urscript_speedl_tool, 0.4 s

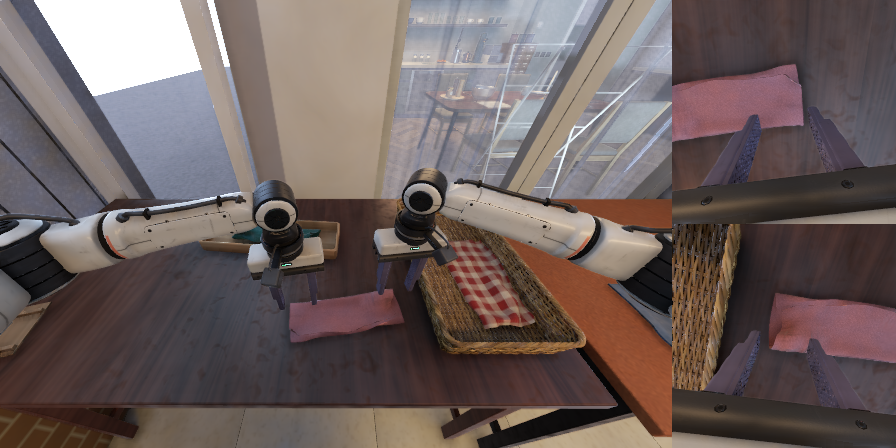R 139 451 311, -2 100 -1, -99 -2 -15, 59. L -86 453 275, 2 100 0, -99 2 -15, 60. Base. Head 0 40. Camera 533, 0 64 77, 100 0 0

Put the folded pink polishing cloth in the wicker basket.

speedl(in_tool([0.014, -0.001, 0.058, 0.00, 0.00, 0.00]), a=5) # right
rq_move(137) # right
speedl(in_tool([0.011, 0.016, 0.057, 0.00, 0.00, 0.00]), a=5) # left
rq_move(147) # left
set_base([0.000, 0.000, 0.000])
set_head([0.00, 0.00])
